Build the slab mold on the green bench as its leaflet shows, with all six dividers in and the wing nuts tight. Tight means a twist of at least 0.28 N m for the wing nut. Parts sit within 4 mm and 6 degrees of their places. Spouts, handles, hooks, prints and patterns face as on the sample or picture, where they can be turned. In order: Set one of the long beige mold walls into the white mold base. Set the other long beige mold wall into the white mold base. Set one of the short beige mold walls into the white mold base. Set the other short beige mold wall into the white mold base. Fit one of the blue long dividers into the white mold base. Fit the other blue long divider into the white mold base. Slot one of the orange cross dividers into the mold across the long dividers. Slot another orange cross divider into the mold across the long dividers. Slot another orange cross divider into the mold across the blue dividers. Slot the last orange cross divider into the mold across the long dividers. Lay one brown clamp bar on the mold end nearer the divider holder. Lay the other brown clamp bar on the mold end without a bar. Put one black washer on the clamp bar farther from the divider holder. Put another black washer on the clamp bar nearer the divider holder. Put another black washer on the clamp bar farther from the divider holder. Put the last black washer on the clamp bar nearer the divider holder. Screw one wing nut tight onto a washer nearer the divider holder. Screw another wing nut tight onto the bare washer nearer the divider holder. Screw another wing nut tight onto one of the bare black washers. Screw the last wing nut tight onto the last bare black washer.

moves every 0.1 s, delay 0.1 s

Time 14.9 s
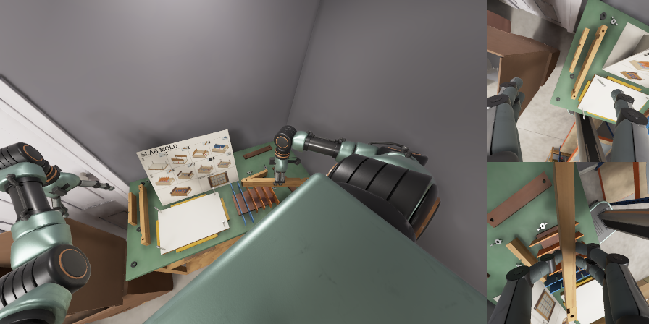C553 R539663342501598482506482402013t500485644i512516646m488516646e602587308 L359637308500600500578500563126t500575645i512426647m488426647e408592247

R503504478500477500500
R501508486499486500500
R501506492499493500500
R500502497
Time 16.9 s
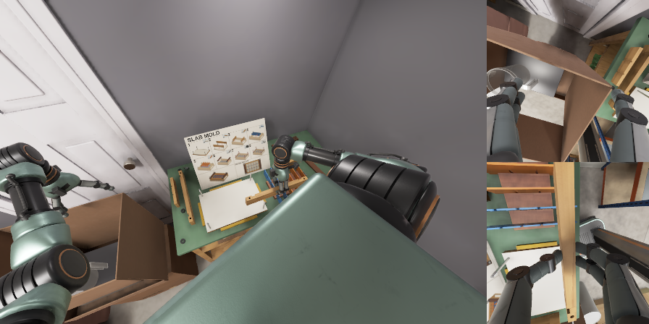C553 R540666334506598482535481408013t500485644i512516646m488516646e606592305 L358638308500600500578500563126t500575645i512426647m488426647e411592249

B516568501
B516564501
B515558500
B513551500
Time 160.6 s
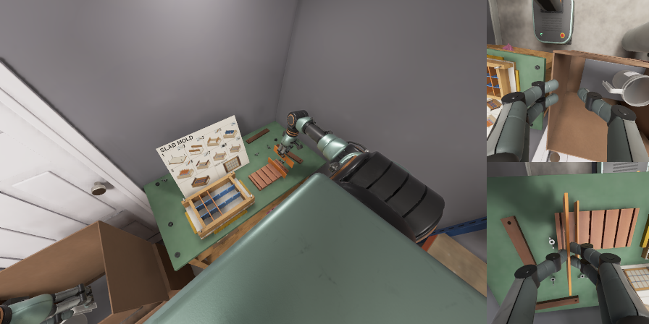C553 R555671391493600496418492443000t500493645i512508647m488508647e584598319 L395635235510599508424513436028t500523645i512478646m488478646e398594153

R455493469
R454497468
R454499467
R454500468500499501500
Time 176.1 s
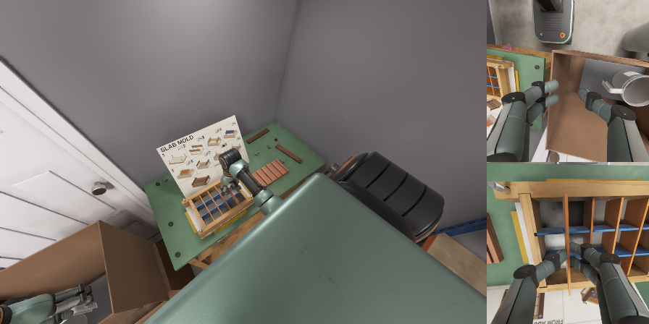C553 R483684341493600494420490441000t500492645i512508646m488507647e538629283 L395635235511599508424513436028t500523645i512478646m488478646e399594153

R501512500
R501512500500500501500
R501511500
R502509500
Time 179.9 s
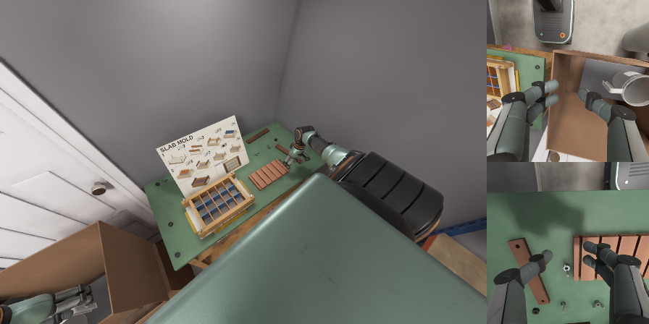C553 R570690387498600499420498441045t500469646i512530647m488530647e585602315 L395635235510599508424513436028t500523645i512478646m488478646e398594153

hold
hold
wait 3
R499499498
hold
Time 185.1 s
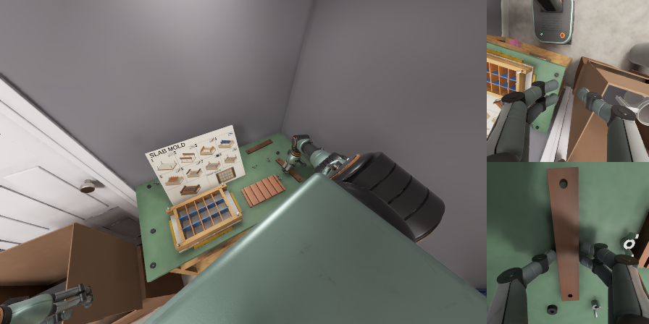C553 R570704387499600499420498441032t500476644i512525645m488524646e573607318 L395635235511599508424513436028t500523645i512478646m488478646e398594153

hold
Rt500519493m500484495
Ri500485496
hold
Rm500484495
hold
R500493499
R499482498
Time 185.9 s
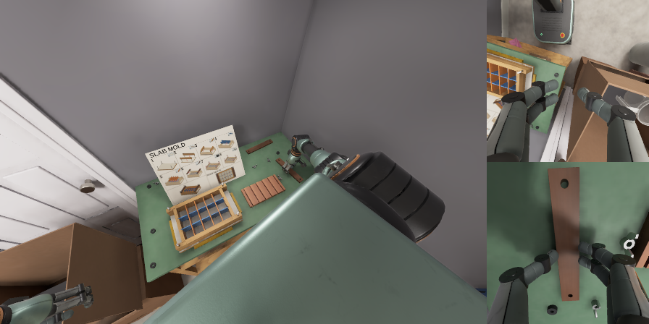C553 R570704387499600499420498441028t500478644i512523646m488523646e573607318 L395635235511599508424513436028t500523645i512478646m488478646e398594153

R491473493
R477472483500501500500
R464475475500502500500
R456481470500502500500
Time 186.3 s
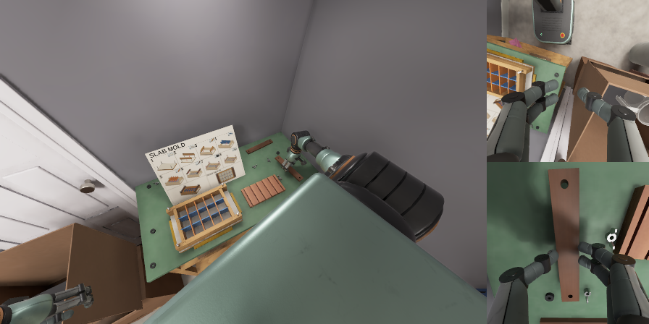C553 R566695384499600499419499441028t500478644i512523646m488522646e582605313 L395635235510599508424513436028t500523645i512478646m488478646e398594153

R453485469500502501500
R452487469500502501500
R453487469500503500500
R452487469500503500500
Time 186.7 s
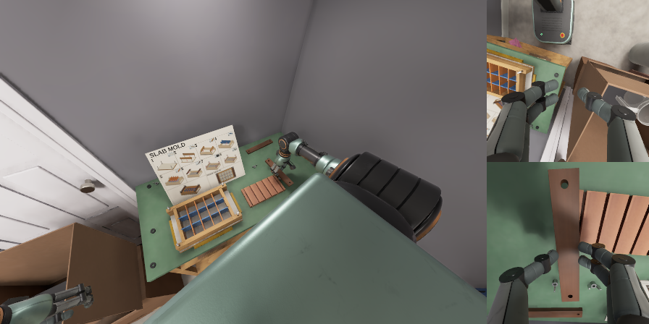C553 R548689372499600500418499443028t500478644i512523646m488522646e586608306 L395635235511599508424513436028t500523645i512478646m488478646e398594153

R454487469
R454487469499502501500
R453487468499503501500
R452487469500503500500
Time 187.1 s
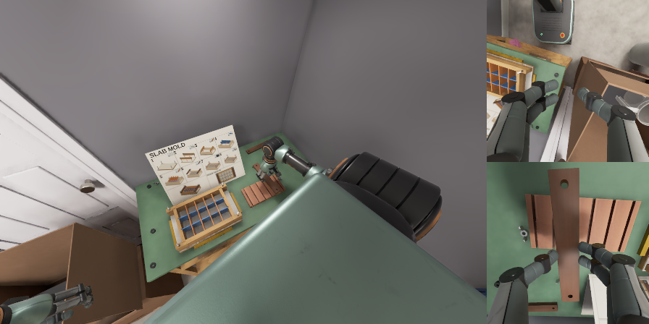C553 R528684360499600500416499446028t500478644i512523646m488522646e579616299 L395635235510599508424513436028t500523645i512478646m488478646e398594153

R453487469500502500500
R453487469500502500500
R453487468500502500500
R454487469500503500500
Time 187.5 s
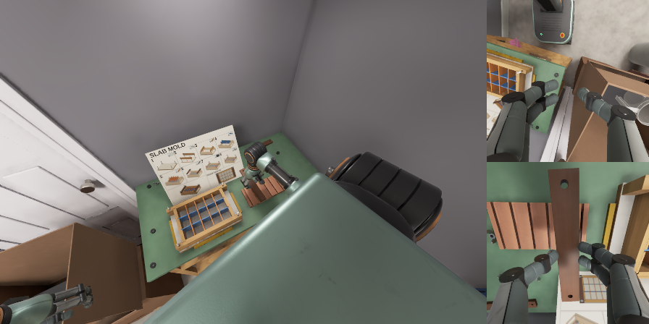C553 R509679347499600500414499449028t500478644i512523646m488522646e563625288 L395635235510599508424513436028t500523645i512478646m488478646e399594153

R455488470
R456490471499502501500
R464496476499502501500
R479507485
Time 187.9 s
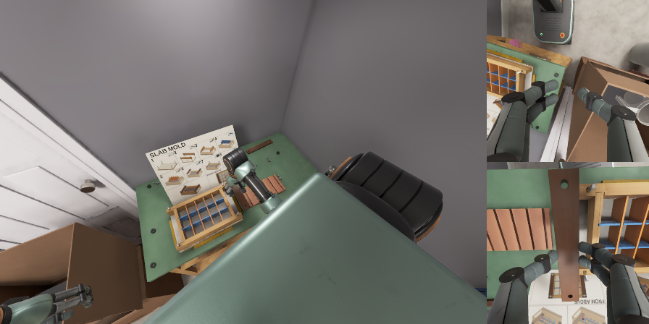C553 R490674335499600499412498452028t500478644i512523646m488522646e540630275 L395635235511599508424513436028t500523645i512478646m488478646e399594153

R493512494
R500509499
hold
hold
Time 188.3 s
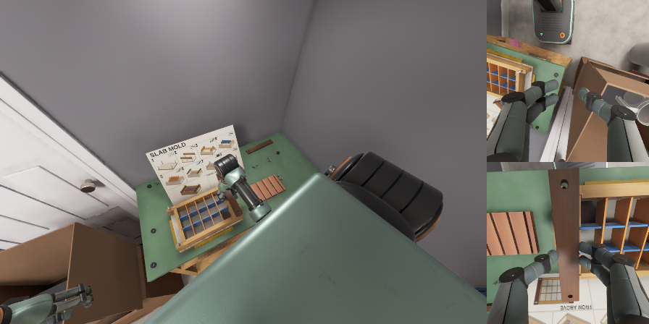C553 R484677331498600499412498453028t500478644i512523646m488522646e534629270 L395635235511599508424513436028t500523645i512478646m488478646e399594153

R501499499501500500500
hold
hold
R501499500
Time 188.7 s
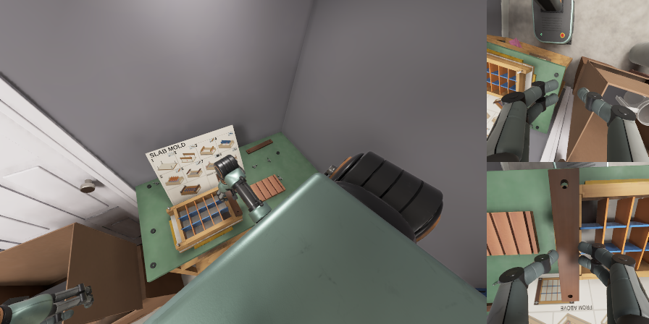C553 R484677331499600500412499453028t500478644i512523646m488522646e534629270 L395635235511599508424513436028t500523645i512478646m488478646e399594153

hold
hold
R502499501
hold
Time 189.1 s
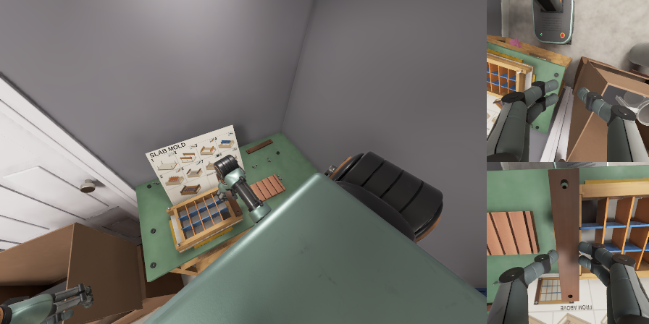C553 R484677331498600500412498453028t500478644i512523646m488522646e534629270 L395635235511599508424513436028t500523645i512478646m488478646e399594153

R502499500
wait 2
R502500500
R501501500499500499500
R501503499498500499500
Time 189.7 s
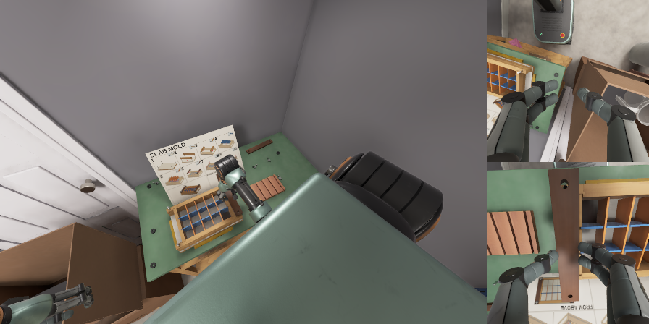C553 R484677331498600500412498453028t500478644i512523646m488522646e534629270 L395635235511599508424513436028t500523645i512478646m488478646e399594153

R500504499
R501504500
R501503500
R502503500
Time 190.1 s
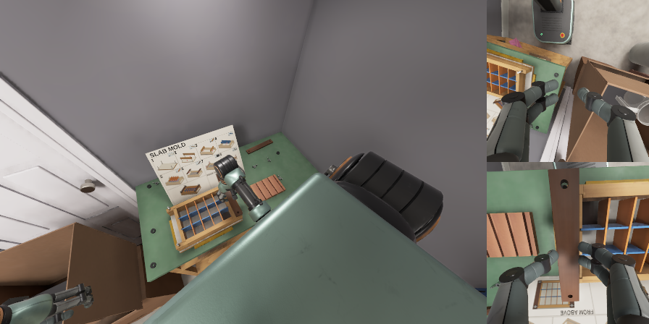C553 R484679331500600498412499453028t500478644i512523646m488522646e534629271 L395635235511599508424513436028t500523645i512478646m488478646e399594153

hold
hold
hold
R501504500
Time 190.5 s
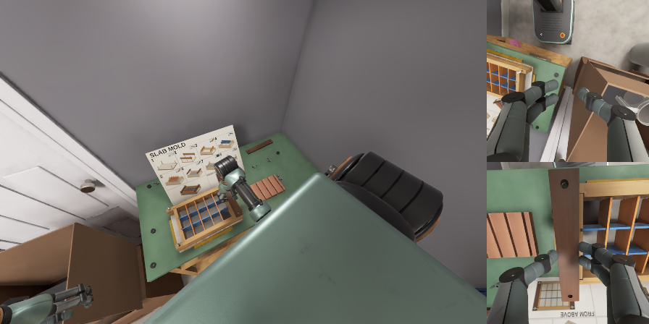C553 R484680331499600498412499453028t500478644i512523646m488522646e534629271 L395635235511599508424513436028t500523645i512478646m488478646e399594153

R501509500
R501512499
R501511499
R501508499
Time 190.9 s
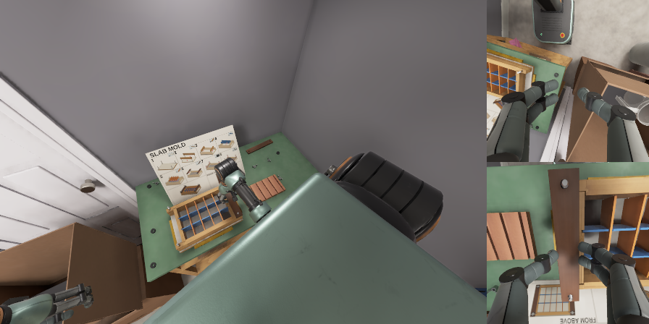C553 R484684331500600498412499453028t500478644i512523646m488522646e534629271 L395635235511599508424513436028t500523645i512478646m488478646e399594153

R501505500
hold
hold
hold
Rt500510497i500492498m500492498 L502492500
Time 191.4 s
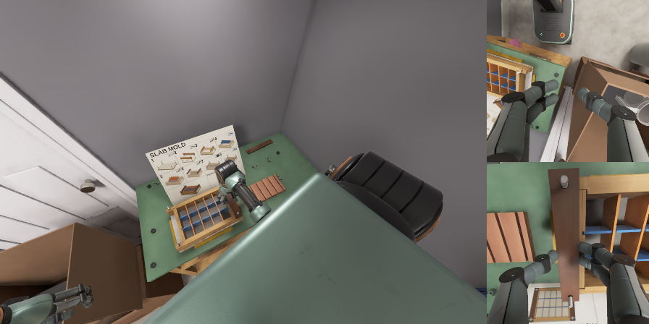C553 R484686331499600498412499453028t500478644i512523646m488522646e534630271 L395635235511599508424513436028t500523645i512478646m488478646e399594153

R501499500t500499500i500499500m500499500 L502484500
R501498500t500499500i500501500m500501500 L501476499
R501496500t500498500i500503500m500503500 L501473499
R502486501500501500500t500497500i500504500m500504500 L501476499
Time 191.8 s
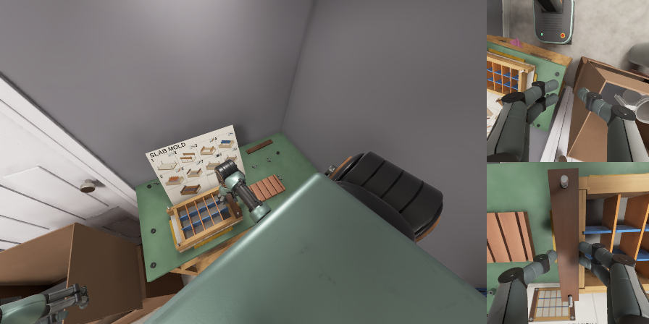C553 R484686331500600498412499453031t500475645i512523646m488523646e534630271 L395630235510599508424513436028t500523645i512478646m488478646e395589153

R505475504500503500500t500495500i500505500m500506500 L502483500
R514467515500508500500t500495500i500505500 L502490500
R523463527500514500500t500496500
R529462535500518500500t500497501
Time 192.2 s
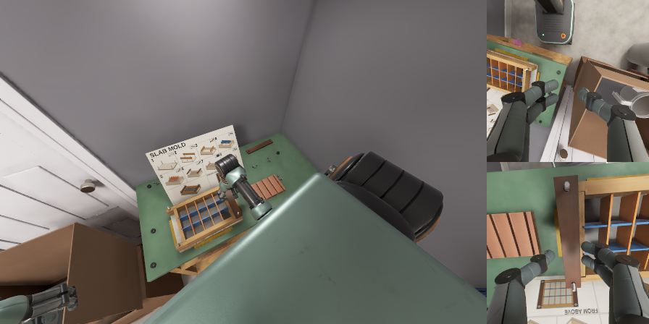C553 R486677334499600498409499458040t500471645i512528646m488529646e536630274 L395623235511599508424513436028t500523645i512478646m488478646e391581153

R530463536500519500500 L502499500
R530463536500519500500
R529463535500519500500
R528462535500519500500
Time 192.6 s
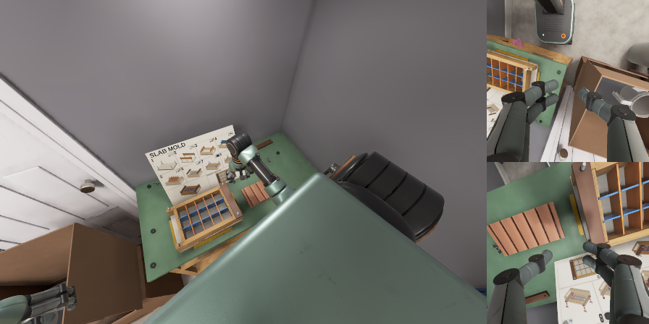C553 R497662348499600499401499483045t500468645i512530646m488530646e549627292 L395622235511599508424513436028t500523645i512478646m488478646e390580152

R529462535500519500500
R528464533500518500500
R526467530500516500500
R520474524500513500500
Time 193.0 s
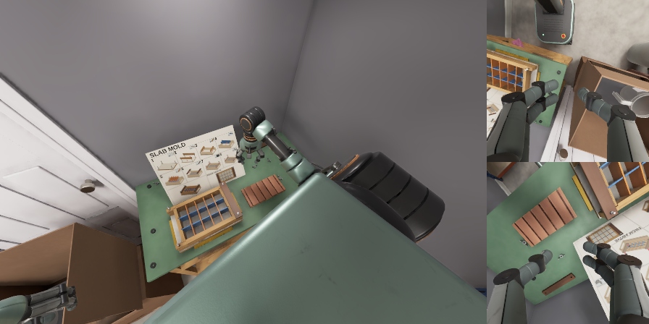C553 R509647363499600499400499510045t500468645i512530646m488530646e563616311 L395622235511599508424513436028t500523645i512478646m488478646e390580152

R514482516501509500500
R507490507501505500500
R503496502
hold
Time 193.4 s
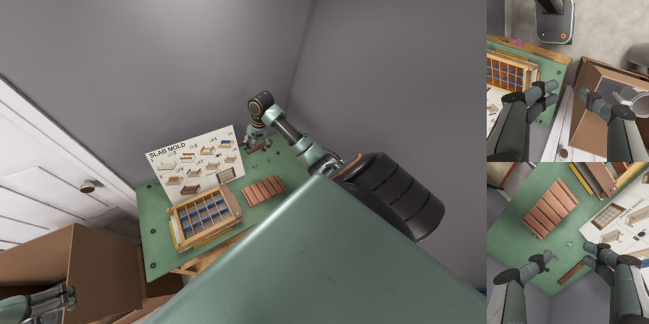C553 R514639370499600500403499524045t500468645i512530646m488530646e569608318 L395622235511599508424513436028t500523645i512478646m488478646e390580152

hold
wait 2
R500499498
hold
hold
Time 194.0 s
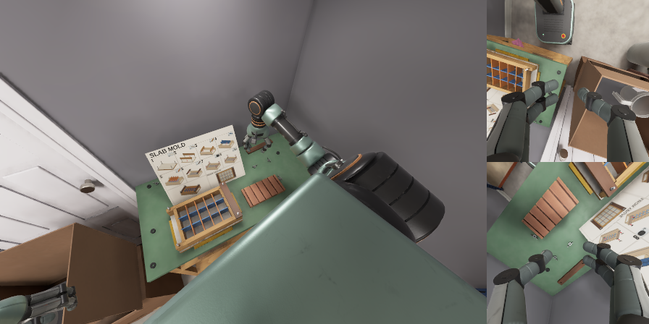C553 R514639370499600500403499524045t500468645i512530646m488530646e569608318 L395622235511599508424513436028t500523645i512478646m488478646e390580152

R501500498
hold
hold
B500496499
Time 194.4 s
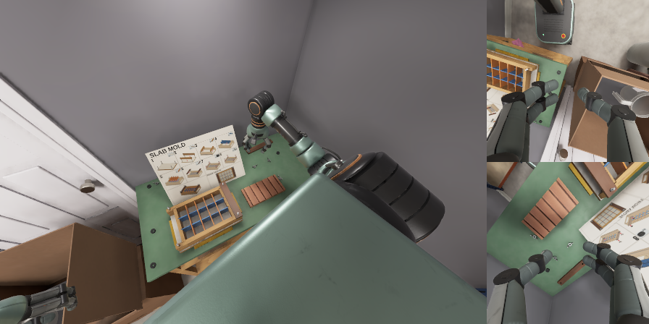C553 R514639370499600500403499524045t500468645i512530646m488530646e569609318 L395622235511599508424513436028t500523645i512478646m488478646e390580152

B499486497
R502499500 B498472494
B498458492
B497446489
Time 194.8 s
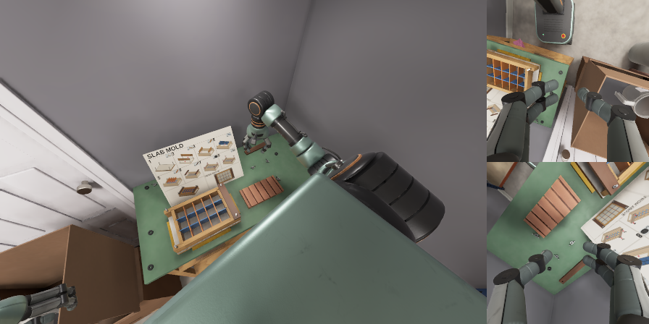C553 R515639371499600500403499524045t500468645i512530646m488530646e571609320 L396623236511599509424514436028t500523645i512478646m488478646e393580154

B497439488
B496436487
B497439488
B497445488
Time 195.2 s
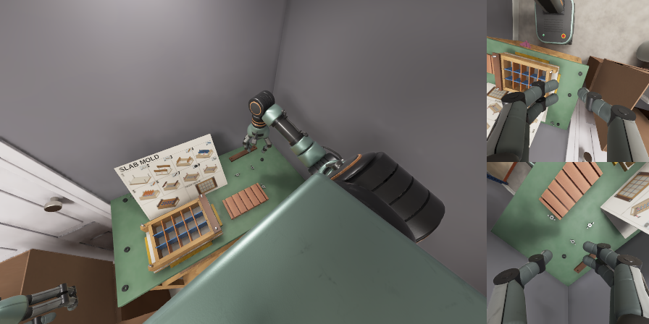C553 R515639370499600500403499524045t500468645i512530646m488530646e568608318 L395622235510599508424513436028t500523645i512478646m488478646e389580152

R497497496500500500500 B497455490
B498467493
B499482496
hold
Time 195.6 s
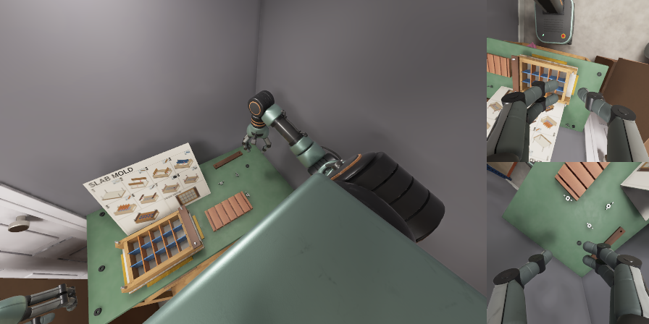C553 R514640369498600499403498524045t500468645i512530646m488530646e567608317 L394622235510599508424513436028t500523645i512478646m488478646e388580151

hold
hold
hold
hold
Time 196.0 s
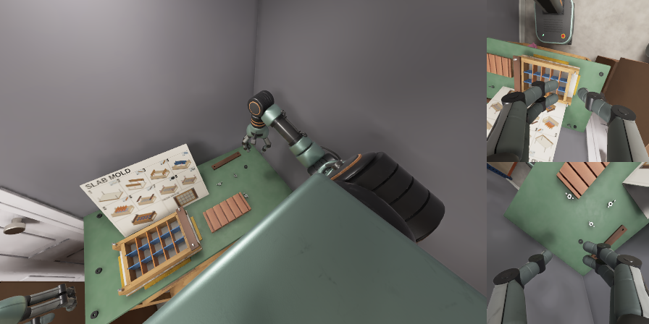C553 R514639370499600499403499524045t500468645i512530646m488530646e569608319 L395623235511599508424513436028t500523645i512478646m488478646e390580152

hold
hold
hold
hold
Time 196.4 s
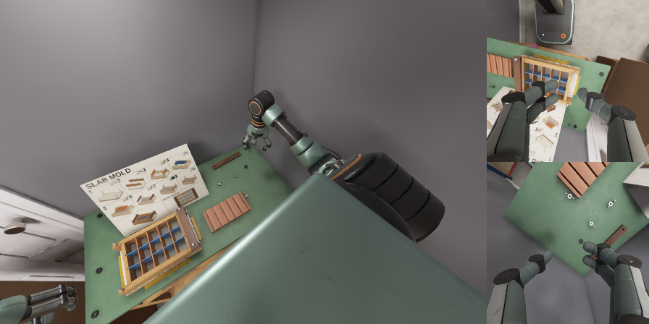C553 R514639370498600499403499524045t500468645i512530646m488530646e568608318 L395622235510599508424513436028t500523645i512478646m488478646e389580152

hold
R500500498 L500501498
R501504499e499505500 L501504499e500506500
R502510500e499511500 L502509499e500511500
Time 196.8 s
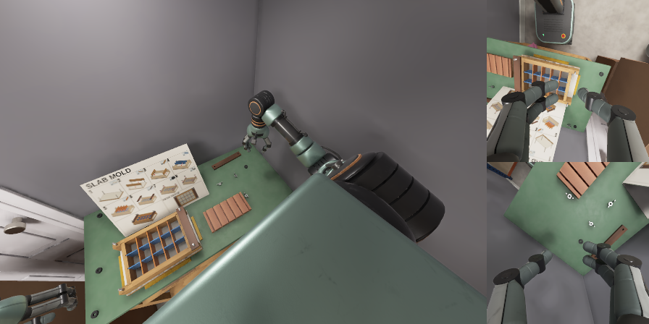C553 R515639370499600499403499524045t500468645i512530646m488530646e569608319 L395623235511599508424513436028t500523645i512478646m488478646e390580152

R502516500e499517501 L501515499e499517500
R501520500e499522500 L501520499e501523501
R500525499e499524499 L500525499e502528501
R500526499e498525498 L500526498e503530501
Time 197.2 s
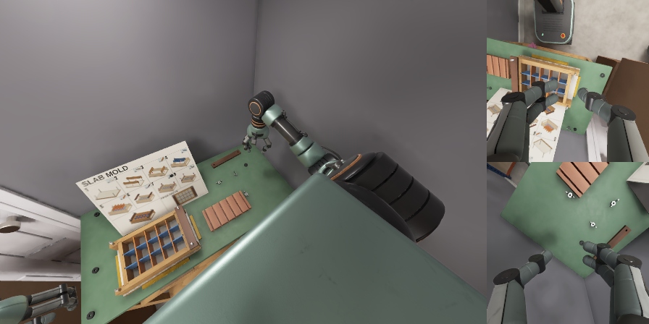C553 R515640370499600499403499524045t500468645i512530646m488530646e569608318 L395623235511599508424513436028t500523645i512478646m488478646e390580152

R501525499e499524498 L501525498e503528501
R501522499e499523499 L501523499e502526501
R501519499e499522500 L501520499e500522501
R501520499e499522501 L501520499e500522501
